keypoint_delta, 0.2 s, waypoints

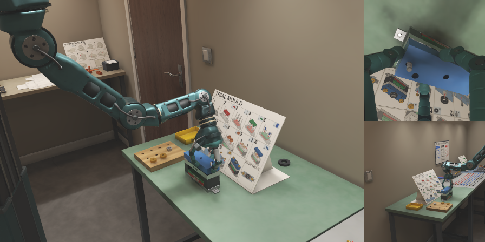R 48 645 1089, -10 99 9, -49 -13 86, 62, tips 0 -42 151, 29 17 152, -37 21 152. Base. Camera 746, -3 39 92, 100 7 0

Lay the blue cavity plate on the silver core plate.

R500503499493499516508502489t501512497i458492478m543488481 B500500500
